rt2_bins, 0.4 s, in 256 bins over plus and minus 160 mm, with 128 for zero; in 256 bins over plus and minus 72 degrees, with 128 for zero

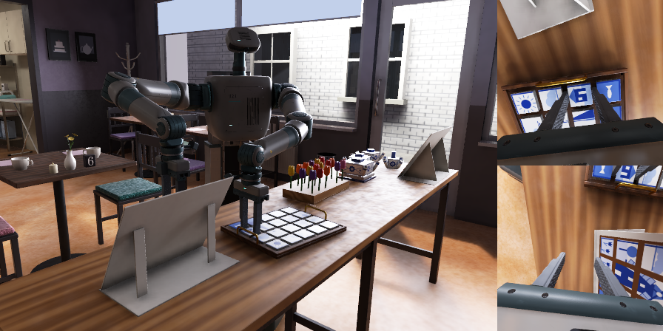R 664 -419 866, 0 0 -100, 94 35 0, 68. L 668 -166 768, 0 0 -100, -94 -35 0, 54. Base. Camera 1805 -590 1276, -91 33 -23, 34 94 1

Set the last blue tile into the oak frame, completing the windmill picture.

0 128 128 128 128 128 128 119 126 136 162 128 128 128 147 128 128 128
